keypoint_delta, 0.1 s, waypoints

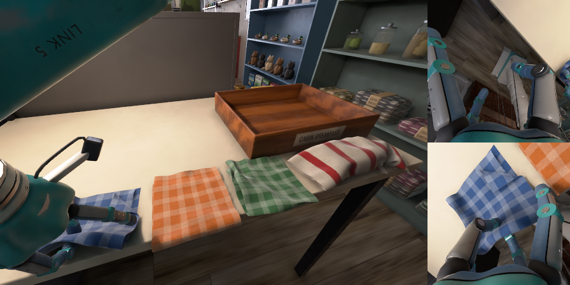R -199 245 120, -7 96 27, 27 28 -92, 0, tips 0 -3 121, 75 0 122, 0 11 120, -75 0 122. L -440 129 -67, 1 100 1, -22 -1 98, 58, tips 0 35 123, 97 0 108, 0 -36 123, -96 0 108. Base. Head -31 35. Camera 289, 0 58 81, 100 0 0

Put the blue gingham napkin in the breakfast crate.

R497479514t500510494i501500500m500487492 L500500499498500505500500496t500500500i499500500m500500500r501500500 B500500500 E501500
